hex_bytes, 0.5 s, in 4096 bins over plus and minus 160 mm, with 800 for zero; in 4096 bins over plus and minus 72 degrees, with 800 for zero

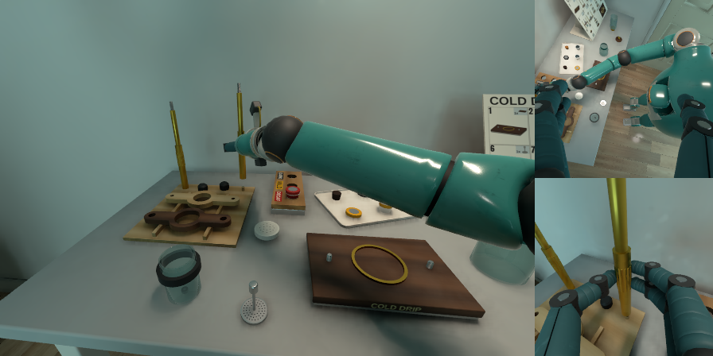R -64 152 539, -39 29 88, 91 0 40, 12, tips 0 -15 145, 12 13 146, -12 14 147. L -125 -329 164, 69 72 -6, 9 -17 -98, 126, tips 0 75 145, 12 -74 147, -12 -74 147. Base. Head -9 24. Camera 1053, 0 41 91, 100 0 0

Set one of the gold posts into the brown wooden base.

BCA7B339E74B6E084AFFB800800800800800800800800800800800800800800800000800800800800800800800800800800800800800800
